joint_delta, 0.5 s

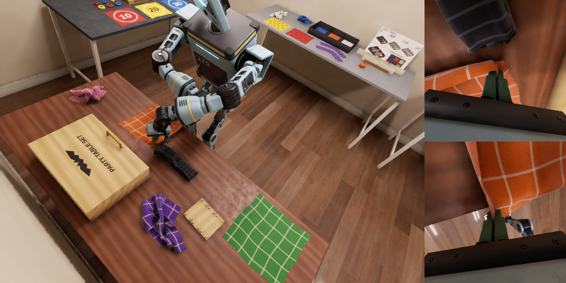R joints 103 -14 -99 79 74 -96 95, 396 112 24, 9 -23 -97, -1 -97 23, 2. L joints 123 17 -123 67 118 -52 101, 622 99 39, 5 -23 -97, 88 -45 16, 2. Torso joints 402. Base. Camera 1122 691 1005, -57 -30 -76, -64 75 19

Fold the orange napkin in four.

R516561529594503503521503 L523465498488489458506498 B500500500
